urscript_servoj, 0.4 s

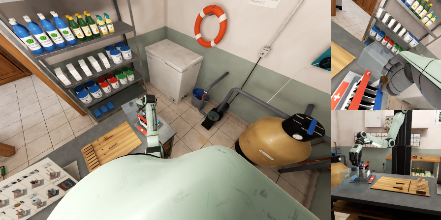R joints 34 20 89 18 -77 -31, 623 -278 162, 0 -1 -100, 100 -5 0, 27, tips 19 33 148, 31 79 150, 8 79 150, -13 49 80. Torso joints 831. Base. Camera 83 -49 940, 43 -39 -82, -67 -74 0
servoj([0.6014, 0.3472, 1.5595, 0.3188, -1.3436, -0.5384])
rq_move(194)
set_thumb([0.019, 0.033, 0.148])
set_index([0.031, 0.079, 0.150])
set_middle([0.008, 0.079, 0.150])
set_ring([-0.013, 0.049, 0.080])
set_torso([0.831])
set_base([0.000, 0.000, 0.0000])

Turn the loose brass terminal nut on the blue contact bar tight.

servoj([0.6726, 0.5132, 1.2923, 0.5968, -1.5560, -1.1588])
rq_move(210)
set_thumb([0.019, 0.037, 0.148])
set_index([0.031, 0.074, 0.150])
set_middle([0.008, 0.075, 0.150])
set_base([0.000, 0.000, -0.0003])
